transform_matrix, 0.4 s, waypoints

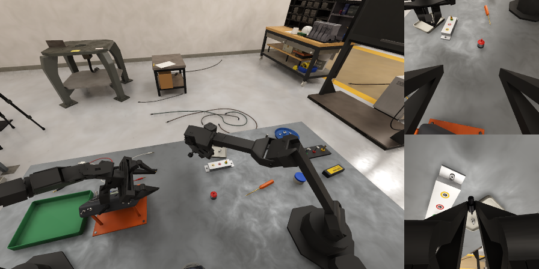R 446 -112 78, 22 -30 -93, 82 58 1, 9. L 265 95 187, 15 -76 -63, -98 -20 1, 66. Camera -77 -14 676, 74 -13 -66, -17 -99 0
right matrix: -0.533 0.815 0.225 0.446 0.760 0.579 -0.295 -0.112 -0.371 0.014 -0.929 0.078; gripper: 0.009
left matrix: 0.133 -0.980 0.148 0.265 -0.615 -0.198 -0.763 0.095 0.777 0.011 -0.630 0.187; gripper: 0.066

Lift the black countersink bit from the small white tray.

right matrix: -0.298 0.941 0.162 0.372 0.877 0.336 -0.343 -0.061 -0.377 0.040 -0.925 0.059; gripper: 0.000
left matrix: 0.133 -0.980 0.149 0.265 -0.613 -0.199 -0.764 0.095 0.779 0.010 -0.627 0.187
